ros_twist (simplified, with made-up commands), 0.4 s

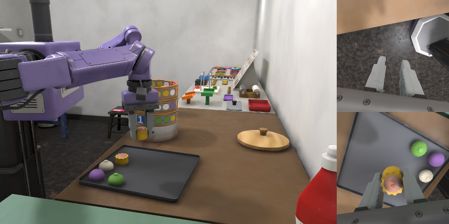R 414 -277 1034, 0 0 -100, -95 -31 0, 36. L 317 389 1092, 0 0 -100, -57 -82 0, 28. Base. Camera 485 -1025 1303, 1 96 -27, 100 -1 0

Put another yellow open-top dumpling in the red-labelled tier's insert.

right_twist: {linear: {x: 0.000, y: 0.209, z: 0.125}, angular: {x: 0.00, y: 0.00, z: 0.00}}
right_gripper: {position: 0.035}
left_twist: {linear: {x: 0.000, y: 0.000, z: 0.000}, angular: {x: 0.00, y: 0.00, z: 0.00}}
left_gripper: {position: 0.028}
cmd_vel: {linear: {x: 0.000, y: 0.000}, angular: {z: 0.000}}
